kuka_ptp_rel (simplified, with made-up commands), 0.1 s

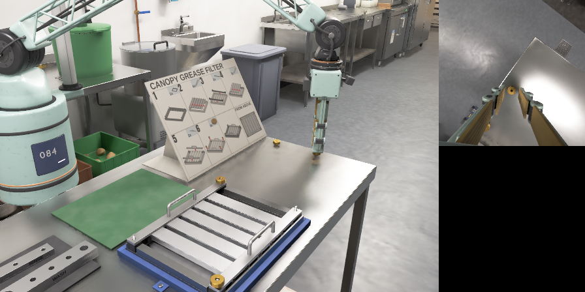R joints -29 58 66 0 55 1, 898 475 915, 0 0 -100, 47 -88 0, 40. Torso joints 153. Base. Camera 1357 -640 1422, -56 73 -41, 79 61 0

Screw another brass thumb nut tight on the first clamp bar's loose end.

PTP_REL {A1 0.00, A2 0.23, A3 0.08, A4 0.00, A5 -0.29, A6 0.00}
